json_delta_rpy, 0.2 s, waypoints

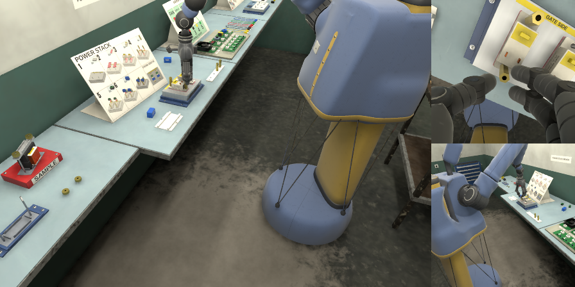R 730 -96 930, -1 0 -100, -3 -100 0, 17, tips 0 -20 176, 15 19 178, -15 19 178. Base. Camera 751 1184 1579, -10 -77 -63, -99 11 3

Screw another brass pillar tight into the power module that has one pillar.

{"arm": {"position": {"x": -1.0, "y": -3.1, "z": -0.3}, "rotation": {"roll": 0.1, "pitch": 0.0, "yaw": 25.0}, "thumb": {"thumb_x": 0.0, "thumb_y": 0.6, "thumb_z": -0.7}, "index": {"index_x": 0.0, "index_y": 0.1, "index_z": 0.1}, "middle": {"middle_x": 0.0, "middle_y": -0.3, "middle_z": 0.1}}, "base": {"forward": 0.1, "left": -0.2, "turn_left": 0.0}}
